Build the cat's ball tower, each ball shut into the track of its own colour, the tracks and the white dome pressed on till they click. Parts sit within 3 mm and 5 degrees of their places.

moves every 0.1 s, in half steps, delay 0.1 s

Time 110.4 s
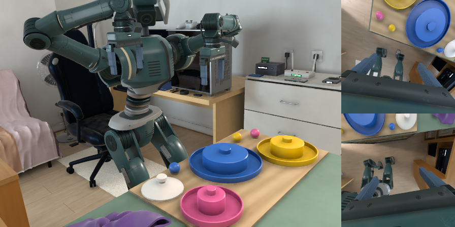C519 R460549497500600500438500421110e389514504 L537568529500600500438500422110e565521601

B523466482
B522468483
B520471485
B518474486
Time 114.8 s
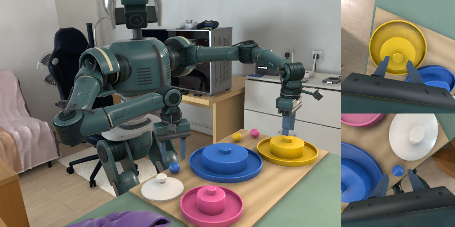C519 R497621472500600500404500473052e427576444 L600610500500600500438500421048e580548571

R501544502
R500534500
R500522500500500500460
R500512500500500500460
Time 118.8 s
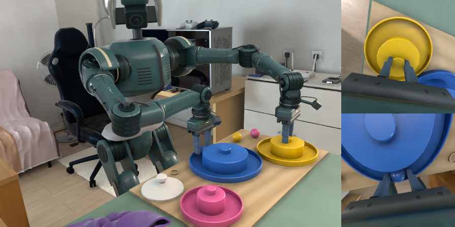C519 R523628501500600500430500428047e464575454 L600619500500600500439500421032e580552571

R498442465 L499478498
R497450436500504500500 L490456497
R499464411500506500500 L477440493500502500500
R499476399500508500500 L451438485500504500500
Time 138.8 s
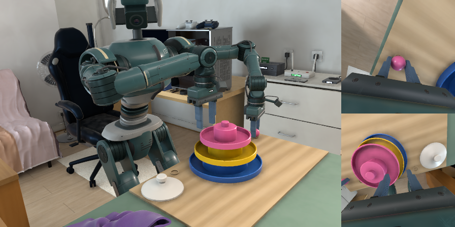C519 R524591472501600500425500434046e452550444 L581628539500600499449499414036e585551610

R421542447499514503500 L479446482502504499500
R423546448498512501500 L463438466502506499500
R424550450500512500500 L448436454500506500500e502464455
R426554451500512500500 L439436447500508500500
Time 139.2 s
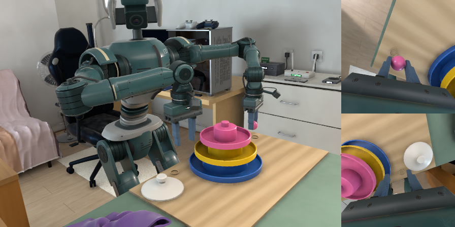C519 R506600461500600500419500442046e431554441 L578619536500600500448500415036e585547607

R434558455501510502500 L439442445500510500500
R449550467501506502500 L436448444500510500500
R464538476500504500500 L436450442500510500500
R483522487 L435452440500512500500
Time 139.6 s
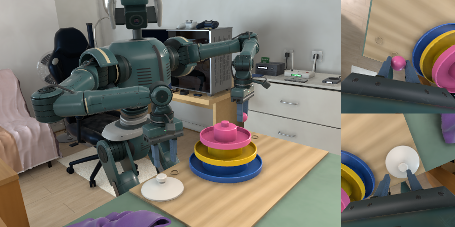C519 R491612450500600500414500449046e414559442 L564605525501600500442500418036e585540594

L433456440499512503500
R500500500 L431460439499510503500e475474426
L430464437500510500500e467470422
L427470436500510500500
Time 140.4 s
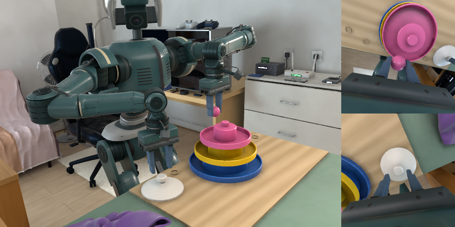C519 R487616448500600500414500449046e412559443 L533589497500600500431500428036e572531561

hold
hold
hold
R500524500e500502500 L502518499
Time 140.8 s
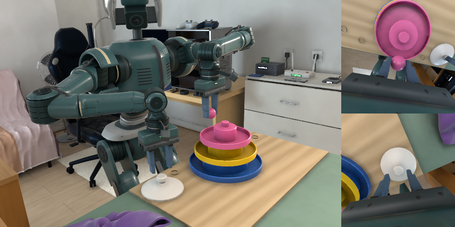C519 R487616448500600500414500449046e412559443 L530589495500600500430500429036e570532558

R500546500e504508501 L502538499
R502546499 L500550500
R502536499500502500460 L499552498
R499522498500502500460 L500544500
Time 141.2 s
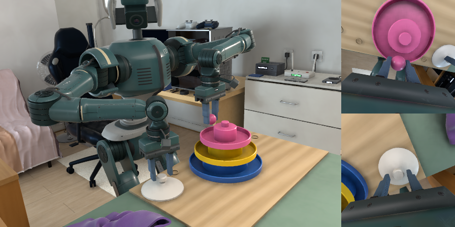C519 R487623448500600500414500449046e412561443 L531596494500600500430500429036e570535557

R500510500500500500460 L500532500
R500502500500500500467 L500518500
R500500500 L500508500498500501511
hold
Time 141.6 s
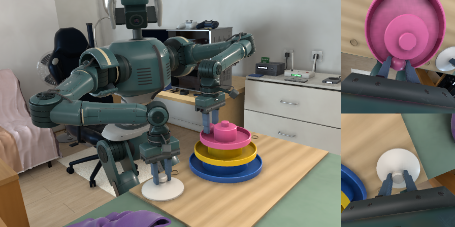C519 R488626448500600500413500450030e413562443 L531604494500600500430500429036e571539556

L500502500
hold
R500498500
R500490500
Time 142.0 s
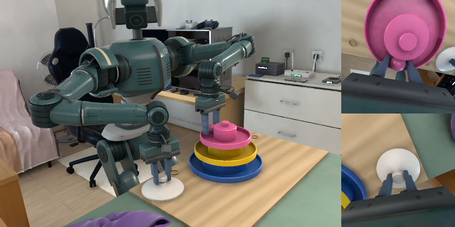C519 R487626448500600500413500450030e413562443 L531604494500600499430499429047e571539556

R501476502 L500496500
R506454506500498500500 L500476500
R517436511500496500500 L501456502500500500540
R533422523500492500500 L508448512500500500540
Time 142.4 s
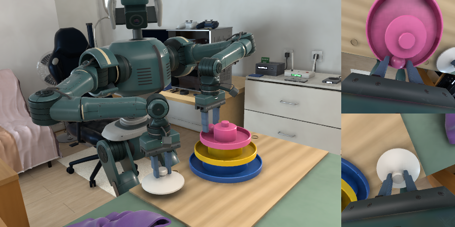C519 R489619449500600500414500449030e413560443 L531600494500600499430499429049e571538557

R547420533500490500500 L520448527502500499540
R555422538500490500500 L537462553500500500540e526474557
R560426541500490500500 L551478574500500500539
R566432545500490500500 L558490584
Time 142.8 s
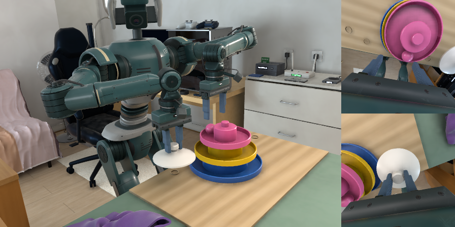C519 R498604455500600500417500444030e424555441 L535591501500600499430500429080e574532564

R569436546500488500500 L558498584
R571442548500488500500e589464514 L558504584
R574446549500488500500 L555506581
R577452552500488500500e587456527 L546506567e513510580
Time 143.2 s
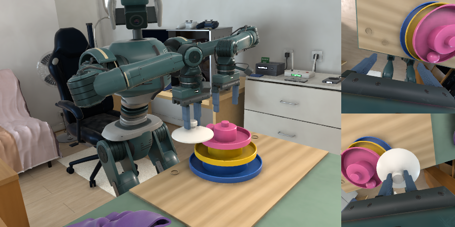C519 R515588466500600500423500436030e442548442 L549591521500600499430499429110e582534586

R579462553500490500500e584452535 L533504548e505502558
R582476554499490498500e584464541 L517502524
R581490552499492498500
R565506541500494500500 L500500500
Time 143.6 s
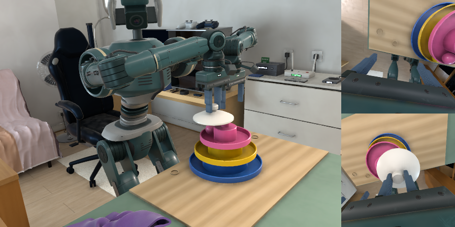C519 R533581478500600499428499430030e462540450 L555592530500600499430499429110e584535599

R544516529
R522514514501498497500
hold
hold
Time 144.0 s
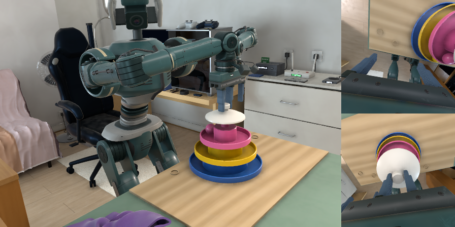C519 R541583483500600500430500429030e472540456 L555592530500600499430500429110e584535599

R500500500
R500502500
R502512499
R501522497
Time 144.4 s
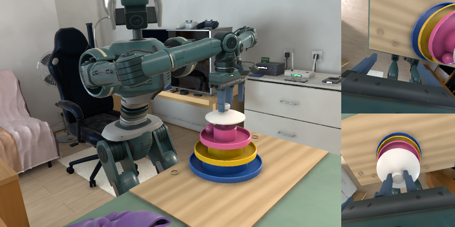C519 R541583483500600500430500429030e472540455 L555592530500600499430500429110e584535599

R499522498
R499518498
R500518500
R500520500
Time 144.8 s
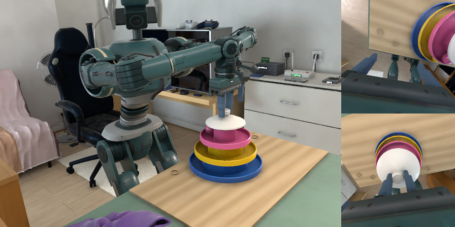C519 R541588483500600500430500429030e472542455 L555592530500600499430500429110e584535599

R500522500
R500522500
R500530500 L500502500
R502536499
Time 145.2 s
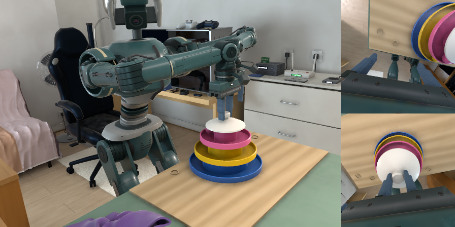C519 R541590483501600499430500429030e472544455 L555591530500600499430500429110e584535599

R502536499
R502534499
R502522499
R500510500
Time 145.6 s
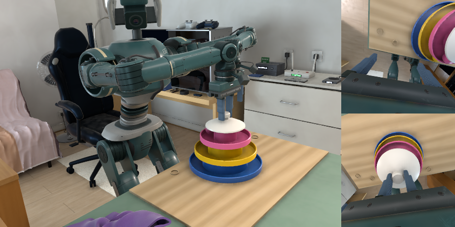C519 R541590483501600499430500429030e472544455 L555592530500600499430500429110e584535599

R500502500
R500496500
R500494500
hold
hold
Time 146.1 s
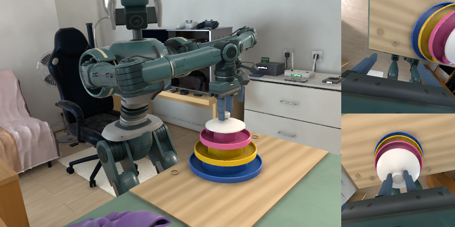C519 R541590483501600499430500429030e471544455 L555592530500600499430500429110e584535599

R500498500
R500500500500500500516
R500502500
hold
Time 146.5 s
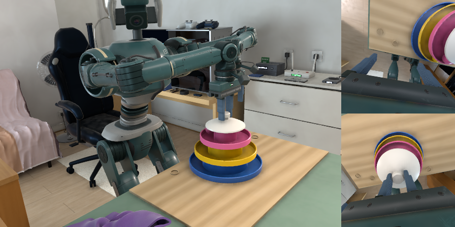C519 R541590483500600500430500429031e471544455 L555592530500600499430500429110e584535599

R500502500
R500496500
R500478500
R496458499500500500540
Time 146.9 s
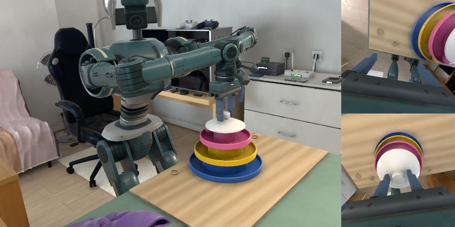C519 R541590483500600500430500429046e472544455 L555592530500600499430500429110e584535599

R474450492500500500540
R448456484500502500540
R421468474501502502540
R407482468501502502540
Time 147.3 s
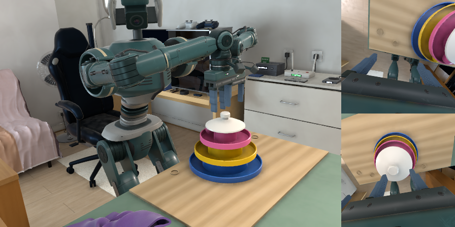C519 R536580481501600500429500429065e467539452 L555592530500600499430500429110e584535599

R400492467500502500536e407496462
R398496467500502500500e397482470
R398500467501504502500e395486477
R403504470
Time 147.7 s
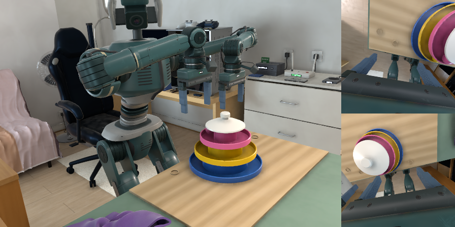C519 R514577474501600500428500430101e446537444 L555592530500600499430500429110e584535599

R421506474
R443504481
R470502491
R490502497
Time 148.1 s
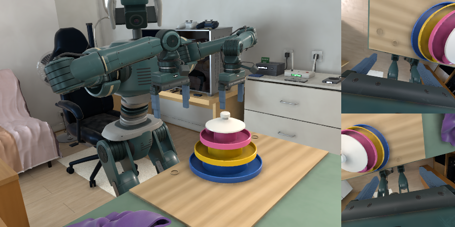C519 R497578469500600500427500431110e428539442 L555592530500600499430500429110e584535599

hold
hold
hold
hold
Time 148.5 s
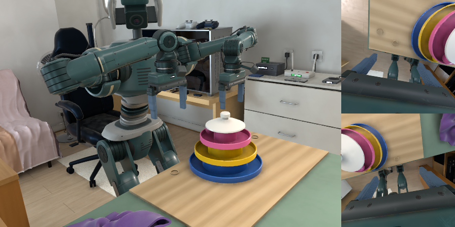C519 R496578468500600500428500431110e427539442 L555592530500600499430500429110e584535599

R500500500
hold
hold
hold
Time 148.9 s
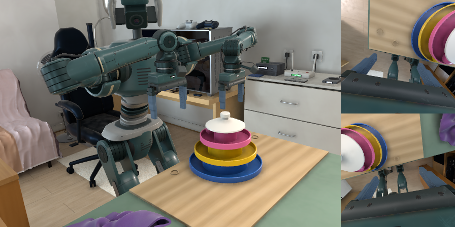C519 R496578468500600500428500431110e427539442 L555592530500600499430500429110e584535599

hold
hold
hold
hold
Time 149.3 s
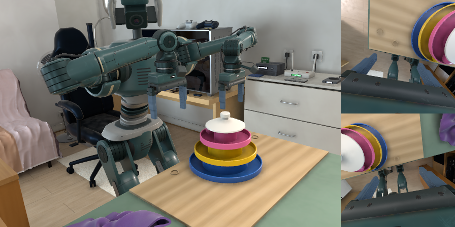C519 R496578468500600500428500431110e427539442 L555592530500600499430500429110e584535599

done
